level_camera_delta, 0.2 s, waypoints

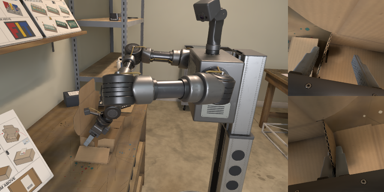R -210 599 1143, -48 88 5, 10 0 99, 3. L -238 559 925, -55 82 15, 17 -7 98, 66. Base. Camera 1437, 1 35 94, 100 -3 0

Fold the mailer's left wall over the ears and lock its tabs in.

R501515501501500498498 L492513485492494502461 B500500501
